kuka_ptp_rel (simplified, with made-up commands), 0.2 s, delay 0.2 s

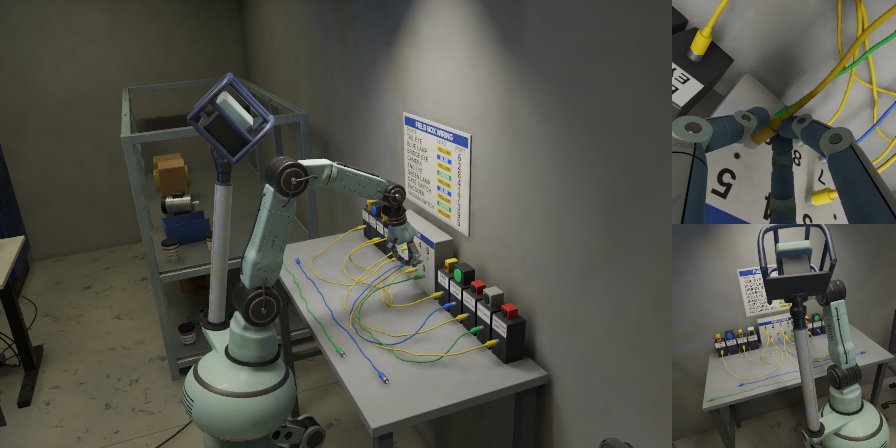R joints 2 4 101 -1 51 -97, 480 -24 135, 23 -3 -97, -10 99 -6, 5, tips 0 -22 145, 3 0 146, -7 2 147. Torso joints 149. Base. Camera -453 -1409 937, 41 84 -37, 88 -46 -7

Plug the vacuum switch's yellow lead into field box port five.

PTP_REL {A1 0.11, A2 0.39, A3 -0.55, A4 0.30, A5 0.57, A6 -0.24}
GRIP(22.6)
